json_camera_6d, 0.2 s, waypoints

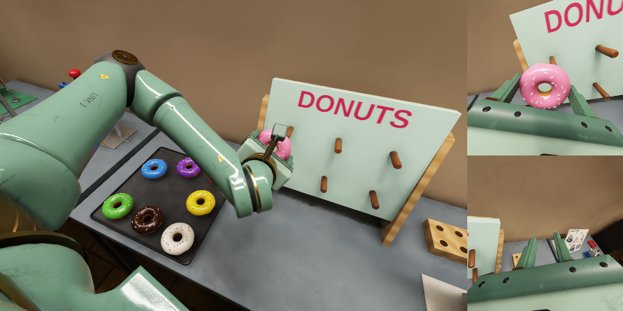R 444 -69 261, 83 -4 55, 54 -14 -83, 34. L 93 -20 531, 34 -36 87, 77 64 -4, 89. Base. Head 35 44. Camera 614, 0 -72 -69
{"right": {"position": [0.444, -0.069, 0.261], "rotation": [-0.113, -0.989, 0.093, 0.539, -0.140, -0.830], "gripper": 0.034}, "left": {"position": [0.093, -0.020, 0.531], "rotation": [0.540, -0.682, -0.493, 0.771, 0.636, -0.036], "gripper": 0.089}, "base": [0.000, 0.000, 0.000], "head": [0.605, 0.763]}

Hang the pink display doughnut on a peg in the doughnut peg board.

{"right": {"position": [0.444, -0.070, 0.262], "rotation": [-0.114, -0.989, 0.093, 0.540, -0.140, -0.830], "gripper": 0.034}, "left": {"position": [0.116, -0.032, 0.525], "rotation": [0.544, -0.621, -0.565, 0.746, 0.666, -0.014], "gripper": 0.083}, "base": [0.000, 0.000, 0.000], "head": [0.602, 0.763]}
